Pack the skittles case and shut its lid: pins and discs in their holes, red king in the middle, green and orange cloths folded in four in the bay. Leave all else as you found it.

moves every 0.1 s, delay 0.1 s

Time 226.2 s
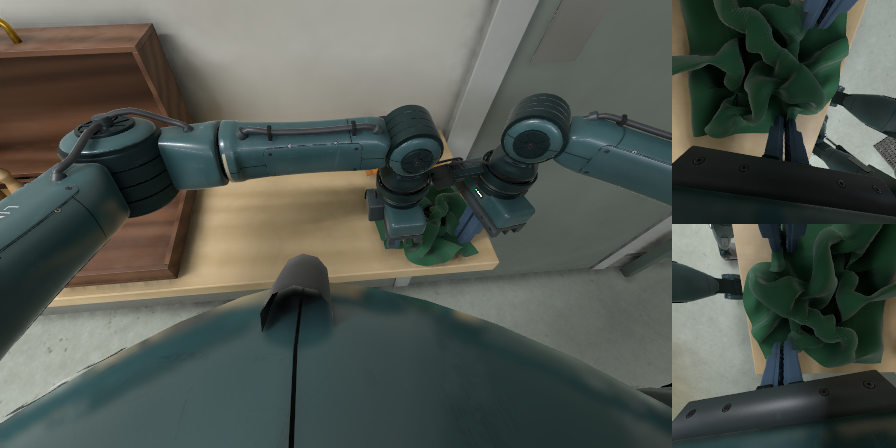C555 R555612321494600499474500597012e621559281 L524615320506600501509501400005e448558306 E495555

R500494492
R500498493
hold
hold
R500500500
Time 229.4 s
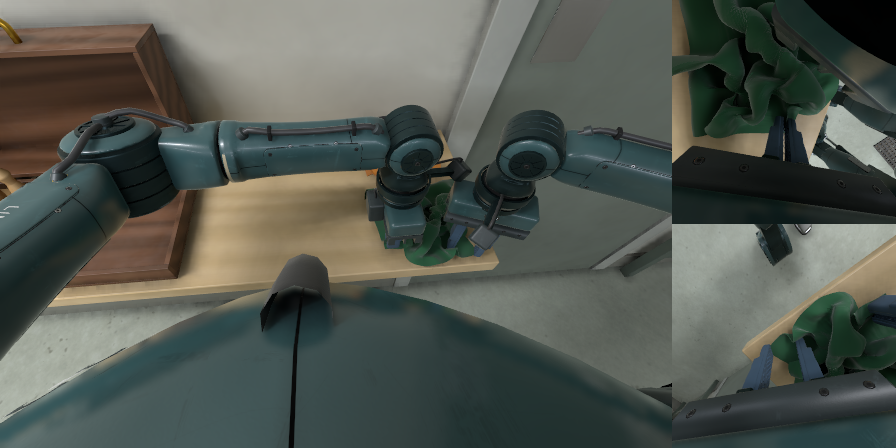C555 R556614317500600500405500532033e621558281 L524615320506600501509501400004e448558306 E495555

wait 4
R500501500
R500502500
hold
R500502500
hold
hold
R500502500500500500491
hold
hold
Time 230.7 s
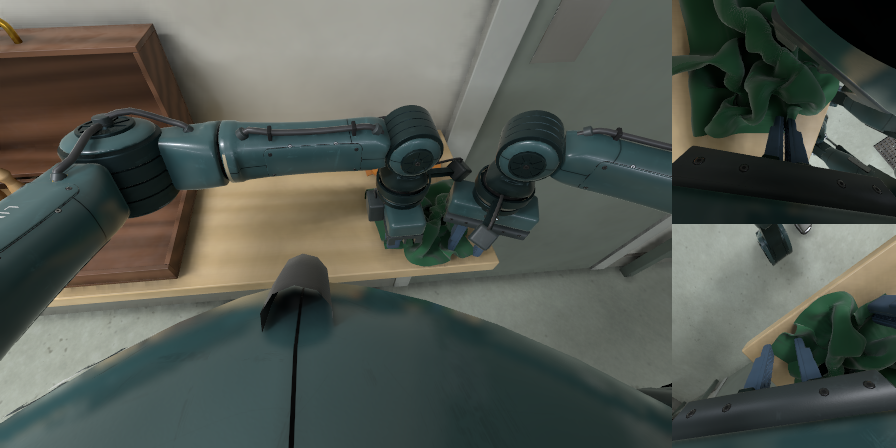C555 R556614317500600500405500532023e621558281 L524615320506600501509501400004e448558306 E495555

hold
R500502500500500500494
hold
hold
hold
R500502500499500500492
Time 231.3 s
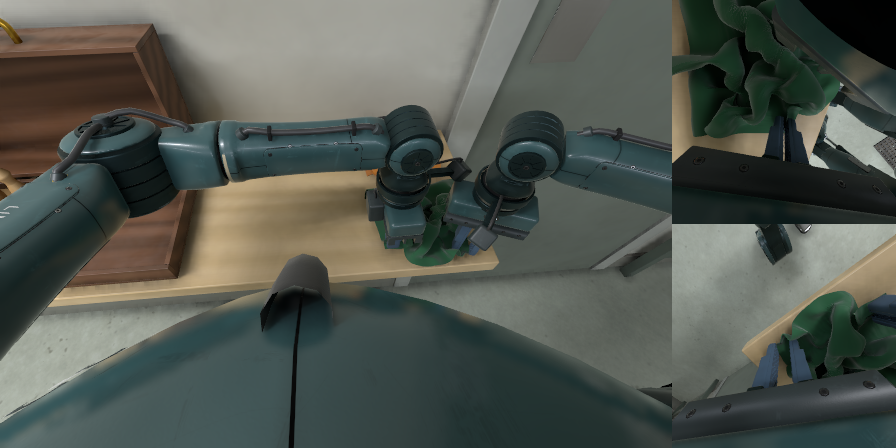C555 R556614317500600500405500532017e621558281 L524615320506600501509501400004e448558306 E495555

R500502500499500500492
R500502500500500500495
hold
hold
hold
